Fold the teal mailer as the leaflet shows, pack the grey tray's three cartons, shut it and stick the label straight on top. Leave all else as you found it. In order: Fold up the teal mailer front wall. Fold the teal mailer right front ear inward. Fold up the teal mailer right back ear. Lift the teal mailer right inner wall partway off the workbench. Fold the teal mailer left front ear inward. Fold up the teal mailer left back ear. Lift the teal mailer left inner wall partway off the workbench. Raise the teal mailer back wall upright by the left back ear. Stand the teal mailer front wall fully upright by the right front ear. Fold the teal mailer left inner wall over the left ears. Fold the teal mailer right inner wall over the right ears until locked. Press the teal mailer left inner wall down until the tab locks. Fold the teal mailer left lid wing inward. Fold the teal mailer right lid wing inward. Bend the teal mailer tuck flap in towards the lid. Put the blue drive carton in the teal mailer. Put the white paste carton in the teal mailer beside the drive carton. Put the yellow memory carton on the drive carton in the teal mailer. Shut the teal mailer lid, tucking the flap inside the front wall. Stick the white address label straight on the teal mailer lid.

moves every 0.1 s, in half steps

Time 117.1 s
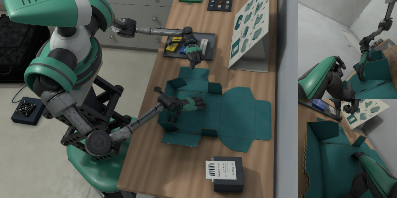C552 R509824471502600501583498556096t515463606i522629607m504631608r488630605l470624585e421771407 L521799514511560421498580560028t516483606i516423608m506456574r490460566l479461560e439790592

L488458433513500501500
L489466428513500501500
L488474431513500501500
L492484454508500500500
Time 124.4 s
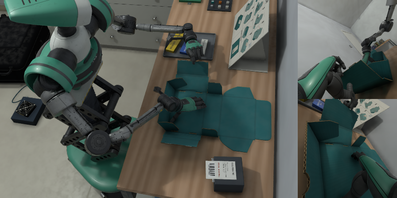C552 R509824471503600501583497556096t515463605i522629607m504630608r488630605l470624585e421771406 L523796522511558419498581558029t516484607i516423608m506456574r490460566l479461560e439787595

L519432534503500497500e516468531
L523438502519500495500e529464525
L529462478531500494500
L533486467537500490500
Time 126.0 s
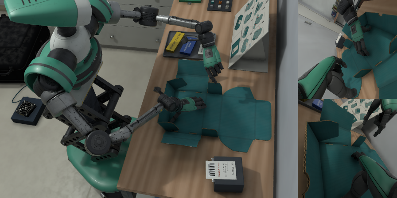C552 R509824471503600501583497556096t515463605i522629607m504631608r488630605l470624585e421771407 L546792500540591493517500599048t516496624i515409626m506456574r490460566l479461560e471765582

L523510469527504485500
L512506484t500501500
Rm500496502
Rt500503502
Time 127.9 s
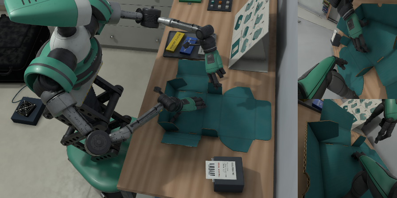C552 R509824471503600501583497556096t515463605i522629607m504630608r488630605l470624585e421771407 L548793497545589501518490598095t515511623i522396625m504406626r490460566l479461560e474764576

Lm502482500
hold
Lt500498501i501505501m501504500
L502508499t500496501i501507501m501505500
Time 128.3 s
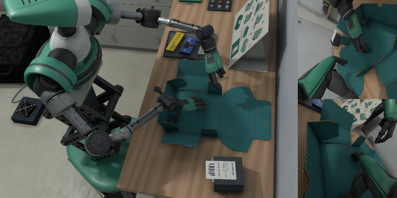C552 R509824471503600501583497556096t515463605i522629607m504630608r488630605l470624585e421771407 L548793497545589501518490598096t515511623i524398625m506397625r490460566l479461560e474764576

Rm500496503 L502512499t500496501i500507501m500505500
L502516499t500494501i500505500m500505500
L504516499t500495501i500504500m500505500
L504516499t500496500i500504500m500505500
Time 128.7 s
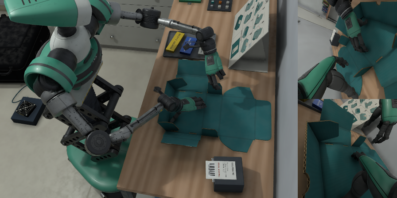C552 R509824471503600501583497556096t515463605i522629607m504630608r488630605l470624585e421771407 L548796497545589501518490598087t515506624i524405626m506403625r490460566l479461560e474764576

L502514499i500504500m500505500
L502514499i500504500m500505500
L502516499t500498499i500504500m500505500
L501516498t500496500i500504500m500505500
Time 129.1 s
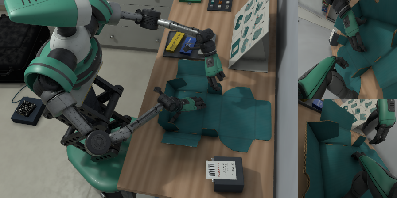C552 R509824471503600501583497556096t515463605i522629607m504630608r488630605l470624585e421771407 L548798497545589501518490598079t515503624i524409626m506409625r490460566l479461560e473765576

L501516498t500495500i500504500m500505500
Rm501497503 L504514499t500495500i500504500m500505500
L504516499t500495500i500504500m500505500
L502516499t500495500i500504500m500505500
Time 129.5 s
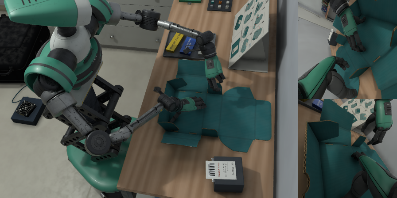C552 R509824471503600501583497556096t515463605i522629607m504630608r488630605l470624585e421771407 L548802497545589501518490598065t515496624i524415626m506416625r490460566l479461560e473766575

L502516499t500495500i500505500m500505500
L502514499t500495500i500505500m500505500
L504514499t500495500i500505500m500505500
L504516499t500495500i500505500m500505500
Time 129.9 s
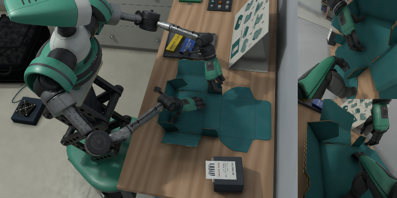C552 R509824471503600501583497556096t515463605i522629607m504630608r488630605l470624585e421771407 L548804497545589501518490598053t515490624i524421626m506422625r490460566l479461560e472767575

L502516499t500495500i500505500m500505500
L501516498t500495500i500505500m500505500
L502514499t500495500i500506500m500505500
L502514499t500495500i500506500m500505500
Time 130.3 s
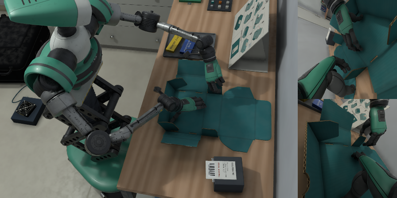C552 R509824471503600501583497556096t515463605i522629607m504630608r488630605l470624585e421771407 L548807496545589501518490598041t515484624i524428626m506428625r490460566l479461560e472768575

L502514499t500495500i500506500m500505500
L502510499t500495500i500506500m500505500
Lt500495500i500506500m500505500
Rm501497502 Lt500495500i500506500m500505500
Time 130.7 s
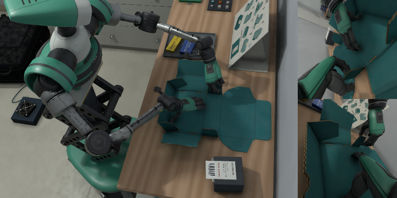C552 R509824471503600501583497556096t515463605i522629607m504630608r488630605l470624585e421771407 L548809496545589501518490598028t515478624i524435626m506434625r490460566l479461560e471769575

Rt501502502 Lt500495500i500506500m500505500
Lt500495500i500506500m500505500
Lt500495500i500506500m500505500
Lt500495500i500506500m500505500
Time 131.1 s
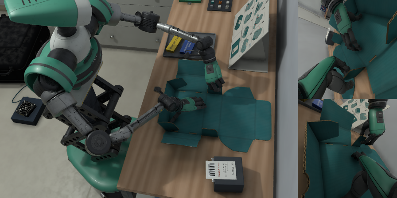C552 R509824471502600501583498556096t515463605i522629607m504631607r488630605l470624585e421771407 L548809496545589501518490598017t515473625i524442626m506440625r490460566l479461560e471769575

Rm501497503 Lt500495500i500506500m500505500
Lt499495500i500506500m500505500
Lt499495500m500505500
Rm501496504 Lt500494500i500503499m500505500
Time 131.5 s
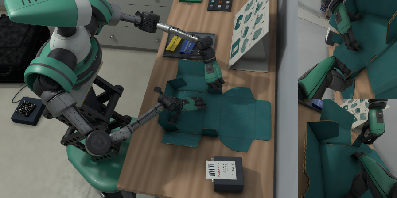C552 R509824471502600501583498556096t515463605i522629607m504631607r488630605l470624585e421771407 L548809496545589501518490598004t515467625i524448626m506447626r490460566l479461560e471769575

Lt500494500
Lt500496499i499504499m500501499
Lt501493498i498508498m500502498r500500498l500500498
Rt500503502 Lt501490496i497510497m500504497r500500497
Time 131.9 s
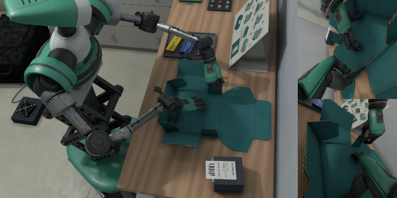C552 R509824471503600501583497556096t515463605i522629607m504630608r488630605l470624585e421771407 L548809496545589501518490598000t515465625i524449626m506449625r490460565l479461559e471769575

L496496501l501500497
L486486502501500502500t501489496r500500497
L478482502501500504500m499502499r500500497l501499497
Rm500497503 L471482501501500504500r500500497
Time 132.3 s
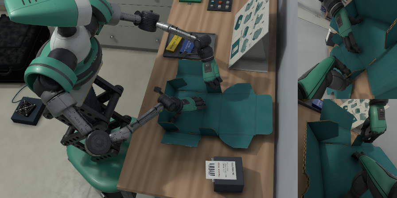C552 R510824471503600501583497556096t515463605i522629607m505630608r488630605l470624585e421771407 L545806496544590501518490598000t515464624i524450626m506450624r490460561l479460555e471769577

L469484502502500506500e497492521
L468486502r500500497l500500498
L466490503502500506500
L464494505
